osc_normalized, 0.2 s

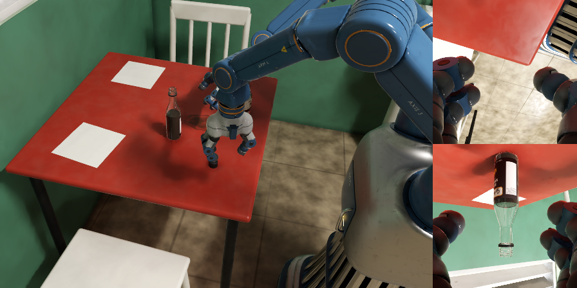R 615 -212 883, 64 36 -68, -47 88 3, 71, tips 0 -47 116, 15 46 117, -15 46 117. L 507 48 910, 0 0 -100, -93 -38 0, 50, tips 0 37 116, 15 -35 117, -15 -35 117. Camera 410 752 1558, 13 -73 -67, -97 -22 5

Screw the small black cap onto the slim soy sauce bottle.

[0.137, 0.086, -0.125, 0.034, -0.127, 0.060, -0.25, 0.000, 0.000, 0.000, 0.000, 0.000, 0.000, 0.000, 0.000, 0.000, 0.100, -0.212, -0.191, 0.001, -0.003, -0.250, 0.11, 0.000, 0.000, 0.000, 0.000, 0.000, 0.000, 0.000, 0.000, 0.000]
